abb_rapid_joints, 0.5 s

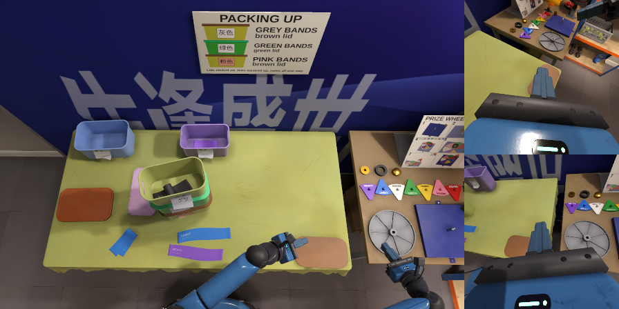R joints 69 36 53 56 -86 92, 458 -688 1063, 80 23 -55, 28 -96 0, 0. L joints -52 31 61 26 -37 149, 474 -387 1065, 29 -81 -51, -94 -34 0, 0. Torso joints 836. Base. Camera 332 -127 2247, 38 1 -93, 2 -100 0
T_ROB_R: MoveAbsJ [69.2,36.1,53.1,56.4,-85.6,91.8], vmax, fine, tool0;
T_ROB_R: g_MoveTo 0.0;
T_ROB_L: MoveAbsJ [-52.2,30.6,61.2,26.2,-36.7,149.4], vmax, fine, tool0;
T_ROB_L: g_MoveTo 0.0;
Set_torso [835.9];
Set_base [0.0,0.0,0.0];

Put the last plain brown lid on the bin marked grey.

T_ROB_R: MoveAbsJ [69.2,36.1,53.9,56.3,-86.1,92.5], vmax, fine, tool0;
T_ROB_L: MoveAbsJ [-52.2,30.6,62.0,25.6,-37.4,150.0], vmax, fine, tool0;
Set_torso [805.4];
Set_base [0.0,0.1,0.0];
